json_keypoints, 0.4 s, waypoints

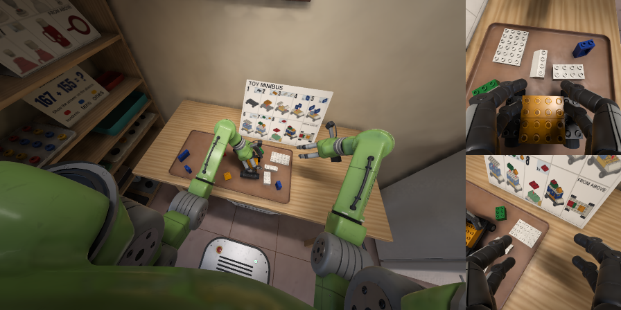R 572 -198 173, 49 30 -82, 52 -85 0, 87, tips 18 -52 147, 18 51 147, -18 52 146, -18 -52 147. L 513 11 66, 8 -57 -82, -99 -12 -1, 47, tips 18 31 147, 18 -31 147, -18 -37 147, -18 36 146. Base. Head 15 56. Camera 99 18 709, 55 15 -82, 26 -96 0
{"right": {"points": [513.7, -234.5, 270.8, 544.6, -152.7, 172.7, 600.3, -244.1, 172.5], "thumb": [18.4, -51.6, 146.7], "index": [18.4, 51.4, 146.6], "middle": [-18.4, 51.7, 146.4], "ring": [-18.4, -51.9, 146.7]}, "left": {"points": [503.7, 79.6, 163.5, 479.8, 6.9, 65.3, 545.9, 14.8, 65.8], "thumb": [18.4, 31.5, 147.0], "index": [18.4, -31.1, 146.9], "middle": [-18.4, -36.8, 146.5], "ring": [-18.4, 36.1, 146.4]}, "base": [0.0, 0.0, 0.000], "head": [0.266, 0.970]}

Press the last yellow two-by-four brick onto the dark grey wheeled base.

{"right": {"points": [514.5, -234.4, 270.8, 545.3, -152.7, 172.6, 601.0, -244.1, 172.4], "thumb": [18.4, -51.8, 146.7], "index": [18.4, 51.0, 146.5], "middle": [-18.4, 52.0, 146.4], "ring": [-18.4, -52.2, 147.0]}, "left": {"points": [502.3, 79.4, 151.1, 477.4, 6.8, 52.9, 543.4, 14.7, 53.0], "thumb": [18.4, 31.4, 147.0], "index": [18.4, -31.0, 146.9], "middle": [-18.4, 5.2, 132.5], "ring": [-18.4, -6.1, 132.3]}, "base": [0.1, -0.1, 0.000]}
